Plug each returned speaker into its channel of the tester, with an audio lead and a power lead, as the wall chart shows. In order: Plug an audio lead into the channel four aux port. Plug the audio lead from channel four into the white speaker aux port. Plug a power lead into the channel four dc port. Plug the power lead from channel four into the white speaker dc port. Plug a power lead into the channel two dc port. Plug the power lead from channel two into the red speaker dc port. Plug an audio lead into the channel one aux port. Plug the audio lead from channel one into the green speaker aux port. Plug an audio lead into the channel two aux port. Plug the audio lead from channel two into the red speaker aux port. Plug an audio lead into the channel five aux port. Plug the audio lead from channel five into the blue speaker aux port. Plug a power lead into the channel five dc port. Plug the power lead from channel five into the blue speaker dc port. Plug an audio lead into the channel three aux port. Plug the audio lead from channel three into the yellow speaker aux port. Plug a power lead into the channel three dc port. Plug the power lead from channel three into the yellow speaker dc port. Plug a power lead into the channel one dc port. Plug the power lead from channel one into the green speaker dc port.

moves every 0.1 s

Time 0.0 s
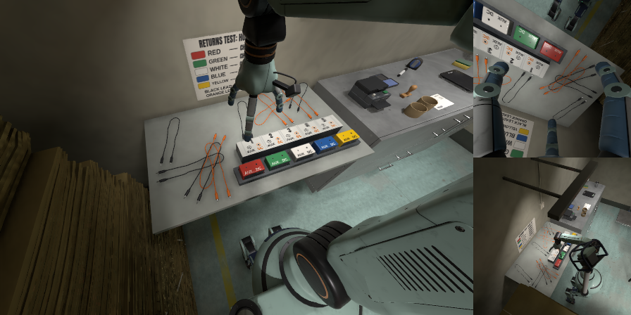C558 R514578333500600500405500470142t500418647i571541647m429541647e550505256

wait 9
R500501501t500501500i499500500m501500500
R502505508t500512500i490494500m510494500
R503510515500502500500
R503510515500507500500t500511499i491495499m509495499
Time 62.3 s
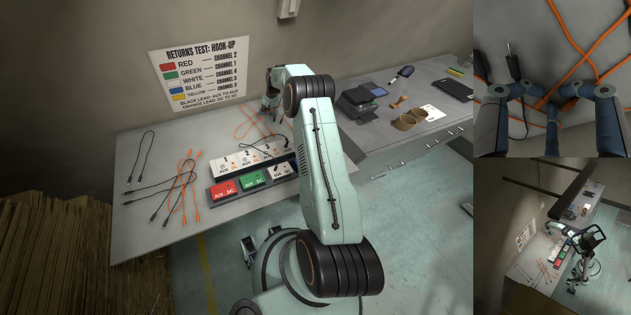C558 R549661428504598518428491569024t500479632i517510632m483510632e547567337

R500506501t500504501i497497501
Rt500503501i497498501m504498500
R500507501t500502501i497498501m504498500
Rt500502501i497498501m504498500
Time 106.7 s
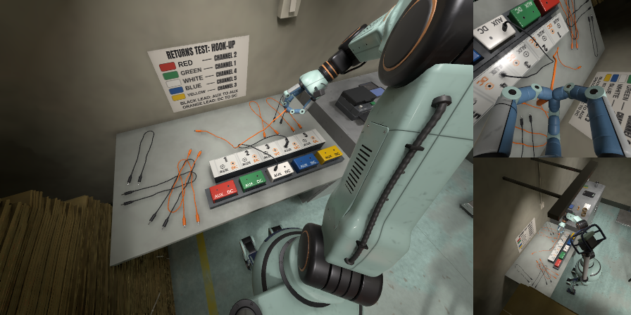C558 R549602366435575489447466578000t500493634i508504632m497506633e562520300

R519519494489512509500
R518520494489512509500
R517520495489512509500
R516520495489512509500
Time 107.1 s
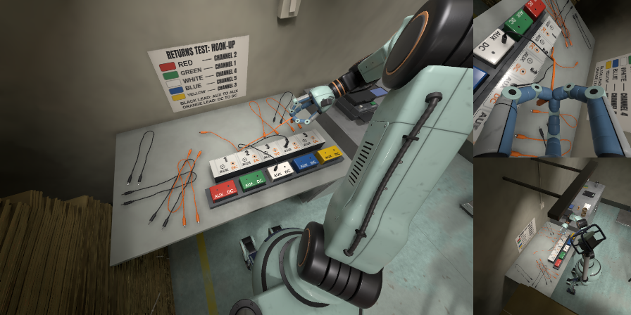C558 R556610364423563490467474591000t500493634i508504632m497506633e569526305

R515520495490511509500
R509513496494507506500
hold
hold
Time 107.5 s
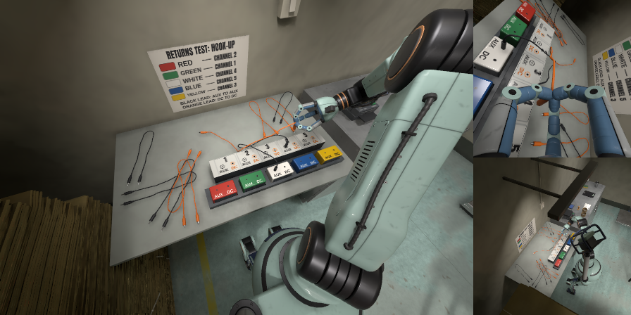C558 R560615362417555494479480596000t500493634i508504632m497506633e575530308

hold
hold
R506508498495504504500
R511517496492508508500
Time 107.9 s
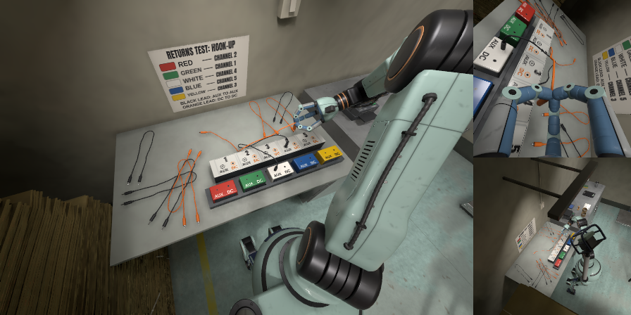C558 R561616362416553494482482597000t500493634i508504632m497506633e576531309

R513523496492508508500
R511524496495505505500
R509523497497503502500
R507520497499501501500
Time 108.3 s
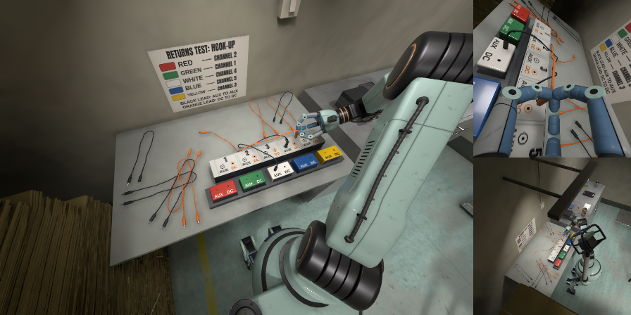C558 R566626361411546497491489599000t500493634i508504632m497506633e583538313

R505512498
hold
hold
hold
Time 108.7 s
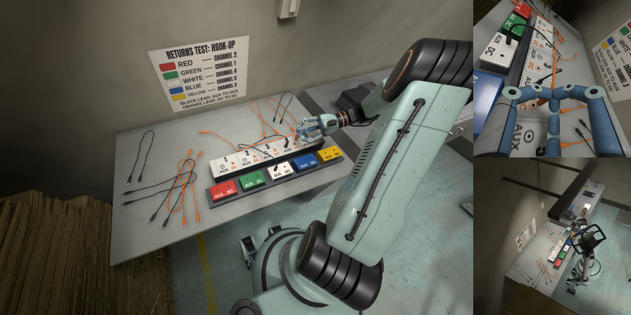C558 R567629360411545497492489599000t500493634i508504632m497506633e585540314

hold
R500503499
R501507497
R500508497
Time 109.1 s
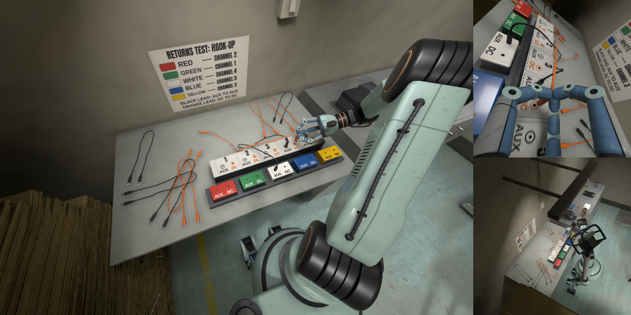C558 R567630360411545497491489599000t500493634i508504632m497506633e585540314

R500508499
R499507501
R498506501
R498505501
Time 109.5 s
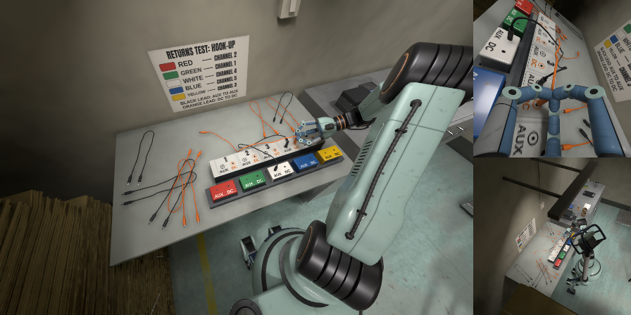C558 R567633360411545497491489599000t500493634i508504632m497506633e585542316

R499504501t500514489i487493488m514488486
R501502501500500499500t500516487i484491485m516486483
R504501500501500498500t500517485i482490483m519485480
R505501500t500519484i480488480m521484477
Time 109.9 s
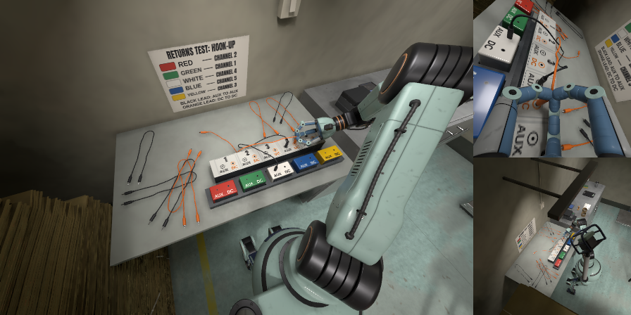C558 R567634360411546497491489599000t500493634i508504632m497506633e585542316

R505501500501499498500t500521481i478487476m523483473
R503502500t500522479i476486474m524482470
R502502500
Rt500522479
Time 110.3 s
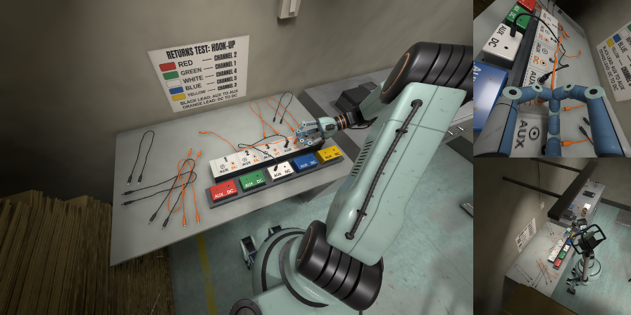C558 R568634360412548497490488599000t500494634i507504632m497506633e586542315

hold
hold
hold
hold
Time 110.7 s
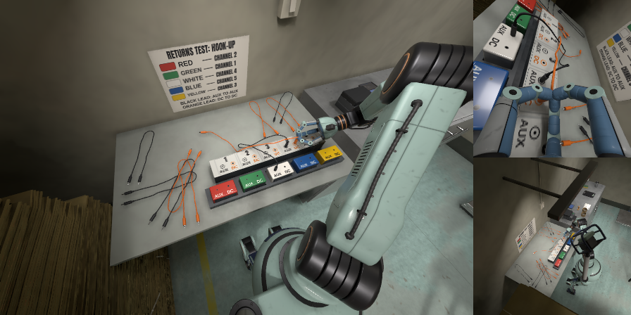C558 R568634360412548497490488599000t500494634i507504632m497506633e586542315

hold
R500504500
R500506500
R501508501
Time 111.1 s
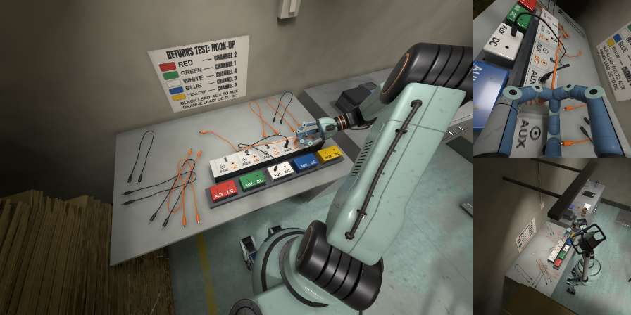C557 R568634360412548497490488599000t500494634i508504632m497506633e586542316

R501509501
R500509501
R500508501
R500509501
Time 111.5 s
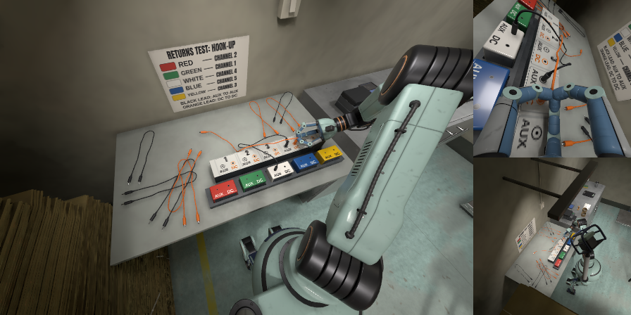C557 R569635360412547497490488599000t500494634i508504632m497506633e587543317

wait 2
R500505501t500519482i479488477m521484474
R500501501t500503492i492495490m507493489
Rt500486498i510506499m487504498
R501501501t500480500i517510501m479509500
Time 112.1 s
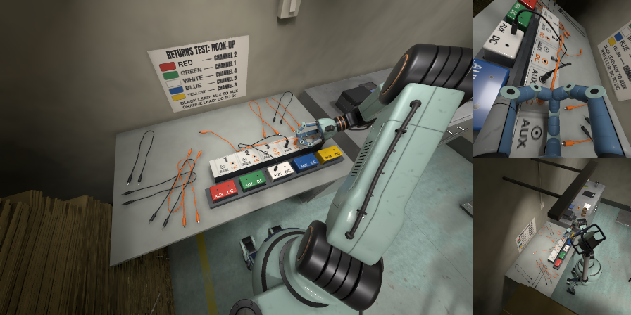C558 R568635360412548497490488599000t500492633i508504631m497506631e586543316

Rt500477503i519512503m476510502
Rt500487502i512507503m486506503
Rt500496500i504503501
R500499500t500501499
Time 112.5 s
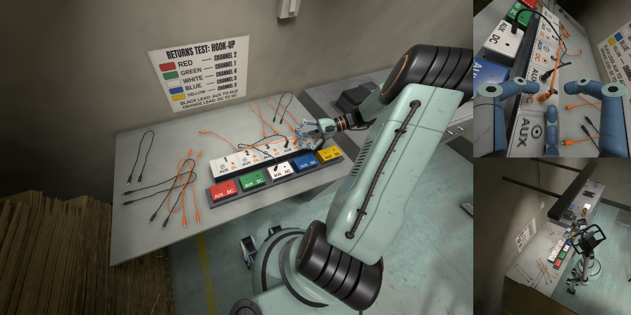C558 R569635360412548497490488599042t500470634i525514633m475514633e586543316

R504494500i499500500
R509488500
R513482501m501500500
R515477501
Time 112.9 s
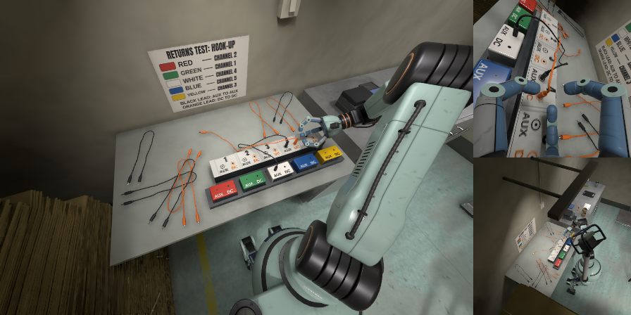C558 R572630360412548497490488599041t500472633i524514633m475514633e587541314

R514470501
R511463500
R506460500
R502462500
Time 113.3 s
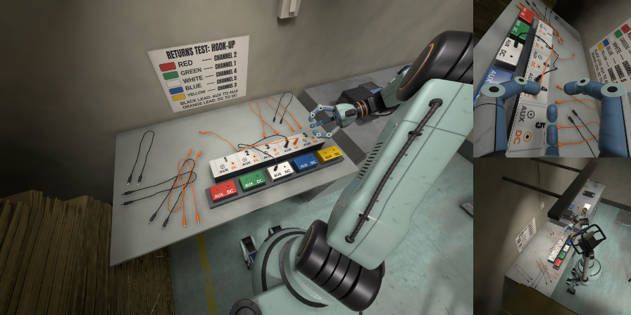C558 R577616360412548497490488599040t500472633i524514633m476514633e586535309

R501468500
R500475500500500501500
R500485501
hold
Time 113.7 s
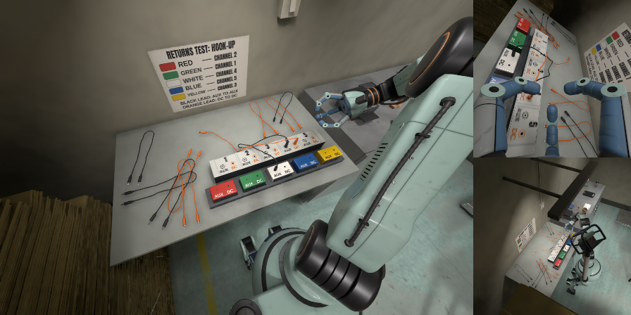C558 R577605360412548497490488599040t500472633i524514633m476514633e584531306

hold
hold
B500501500
B499506500
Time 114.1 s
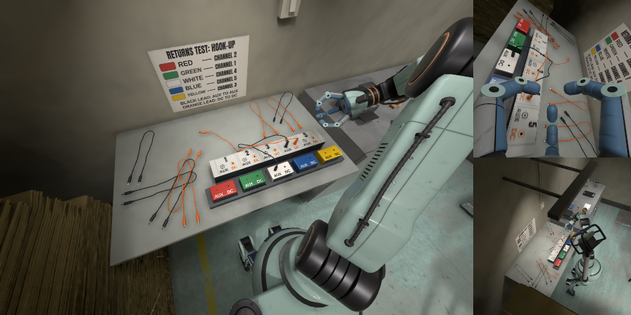C558 R577605360412547497490488599040t500472633i524514633m476514633e583531306

B499513500
B498521500
B498525500
B498523500
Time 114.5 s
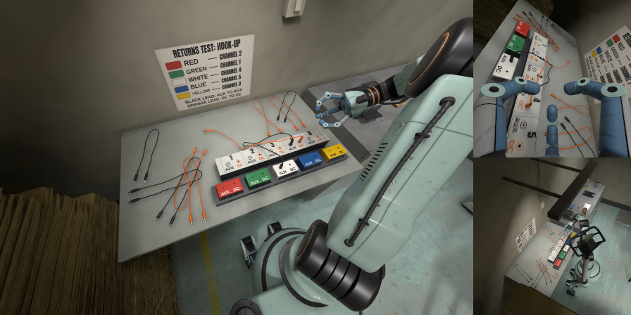C558 R577605360412547497490488599040t500472633i524514633m476514633e582531305

B498516500
hold
hold
hold
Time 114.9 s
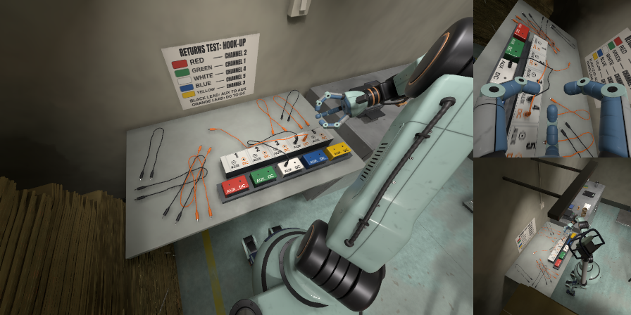C557 R577604360412548497490488599040t500472633i524514633m476514633e584531306

hold
hold
hold
hold
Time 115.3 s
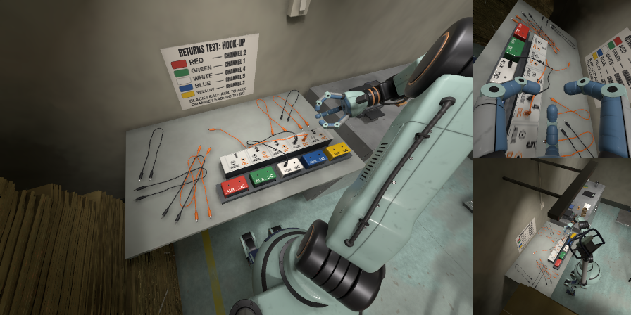C558 R577605360412548497490488599040t500472633i524514633m476514633e584531306

R493500503501498499500
R484500505502496497500
R479499507503493496500
R477499508504490494500
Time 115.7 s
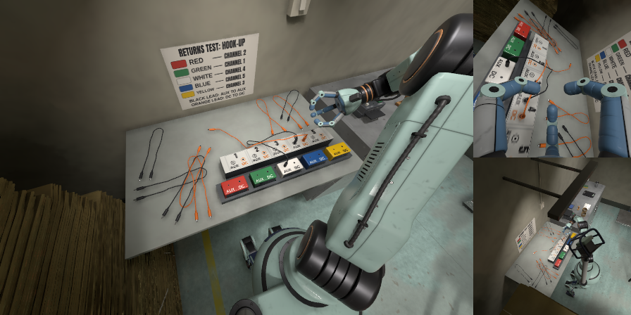C558 R573605361414550494486486598040t500472633i524514633m476514633e580530306

R475500510505488493500
R472499511506487492500
R470499511507486492500
R469499511508485492500
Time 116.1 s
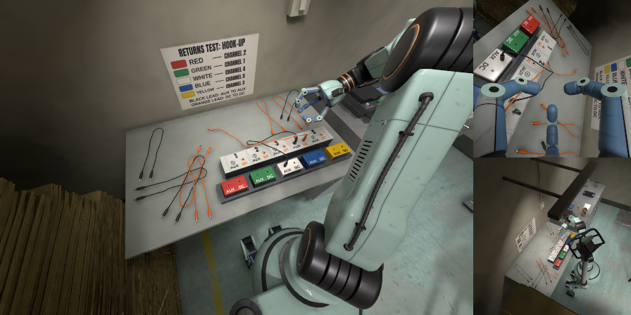C558 R560605366423561482463481591040t500472633i524514633m476514633e572529309

R469499511508485493500
R469499511508486493500
R468499511508486493500
R468499510508486494500
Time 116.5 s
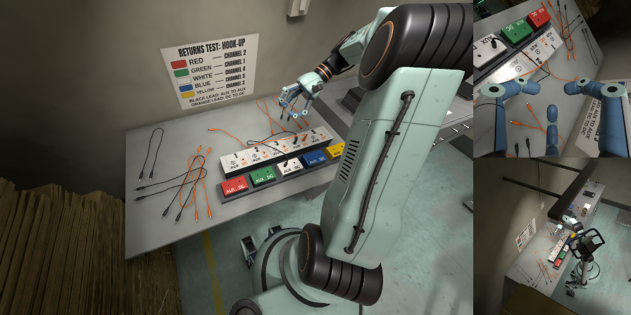C558 R549605370434570475445476580040t500472633i524514633m476514633e563529310

R467499511509486494500
R467500511509486494500
R467500511509486494500
R467500511509485495500
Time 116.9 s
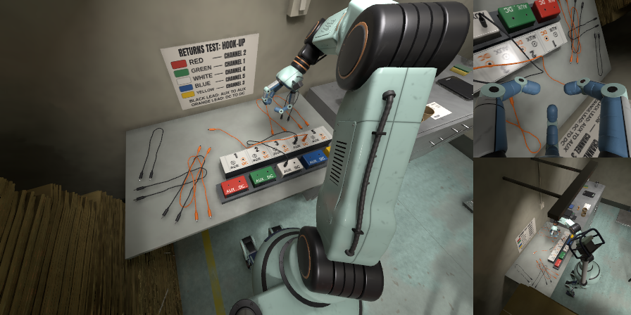C558 R533605375448581471425473560040t500472633i524514633m476514633e555529312

R467500511510485495500
R466501511510486495500
R465501511510486496500
R465502511510486496500
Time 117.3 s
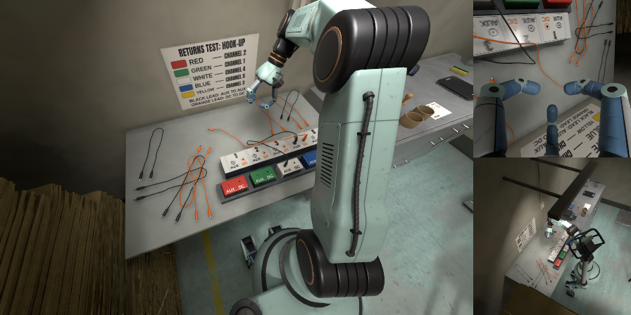C558 R519605380461588473412472538040t500472633i524514633m476514633e546531313

R465503511510486496500
R464503511510486496500
R463504512511486496500
R463506511510486496500
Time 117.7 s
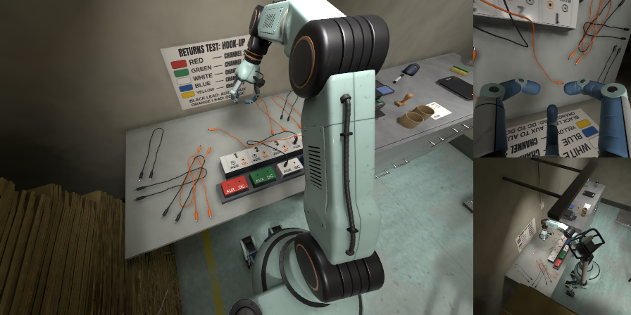C558 R506607385471593478405474517040t500472633i524514633m476514633e537534315

R462509511510486497500
R461510512511486497500
R460513512511486496500
R461517512510486496500
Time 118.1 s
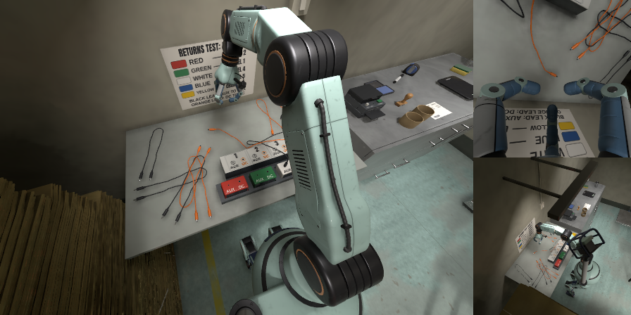C558 R488611391481598489403480489040t500472633i524514633m476514633e528539317

R464526511509485495500
R468534510508486494500
R477540507506487494500
R485543504505488493500
